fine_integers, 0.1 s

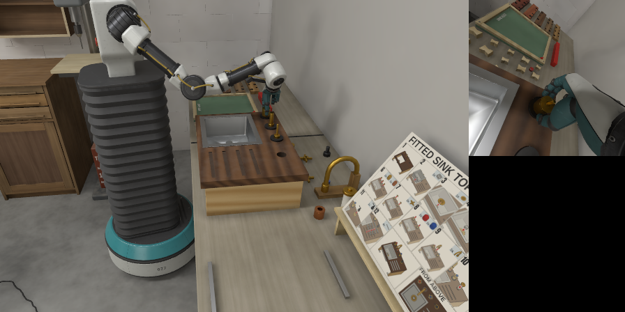R 546 -307 183, -1 1 -100, 33 94 0, 37, tips 15 21 125, 24 72 125, 6 73 125, -10 40 66, -21 39 59. Base. Camera 4 -1527 786, 26 80 -54, 95 -31 1
54610,-30727,18261,-5296,-30884,-74,3685,1470,2070,12459,2383,7248,12508,648,7262,12517,-989,3984,6628,-2113,3920,5927,0,0,0

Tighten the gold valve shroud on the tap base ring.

54641,-30742,18257,-5342,-30859,-59,3700,1468,2098,12455,2380,7312,12506,650,7257,12519,-995,3975,6630,-2157,3919,5859,0,8,1
